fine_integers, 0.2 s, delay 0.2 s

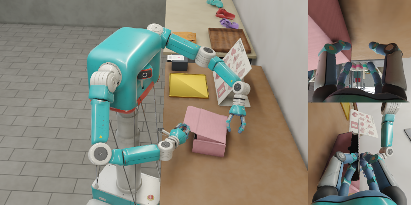R 378 -116 124, 15 99 -6, 83 -9 55, 1, tips 0 -9 121, 5 0 122, 0 5 123, -9 0 122. L 600 1 93, 8 -59 -80, 62 66 -42, 55, tips 0 34 123, 33 0 123, 0 -34 123, -34 0 123. Base. Camera 707 -1413 1174, -30 77 -56, 93 37 2
37805,-11598,12378,-10439,-16459,-16825,69,0,-879,12068,527,0,12237,0,530,12273,-921,0,12229,60003,126,9311,8782,26011,-8078,5502,0,3404,12343,3264,0,12279,0,-3439,12296,-3393,0,12292,0,0,0

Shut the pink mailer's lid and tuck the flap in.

38058,-11519,13214,-10650,-16412,-16559,0,0,1128,10657,-3273,200,7689,0,-3372,7523,2878,300,8229,59887,53,9241,8795,26029,-8103,5522,0,3382,12287,3431,0,12312,0,-3483,12337,-3337,0,12284,0,0,1
